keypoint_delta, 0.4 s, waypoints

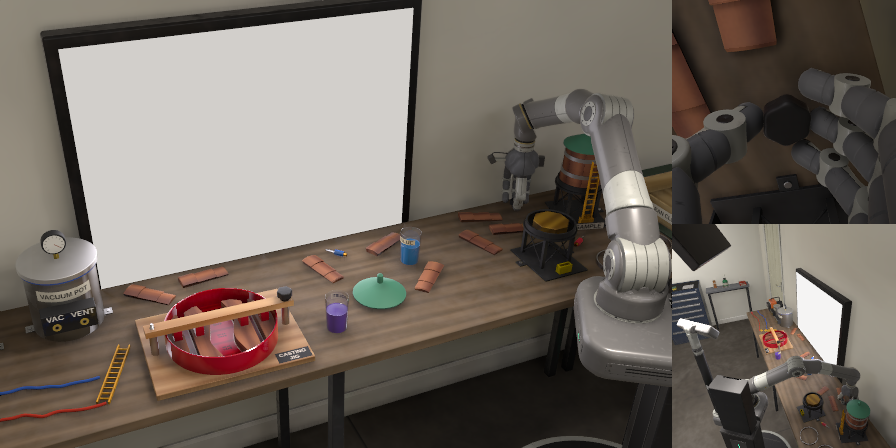R 561 1177 2122, 0 100 0, 10 0 99, 32, tips 0 -27 175, 30 19 177, 0 28 179, -30 18 177. Base. Camera 1226, 0 51 86, 100 -1 0

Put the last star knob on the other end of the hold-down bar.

R473439475496503531488498501t500504499i500501500m500490498r500501500 B500500500
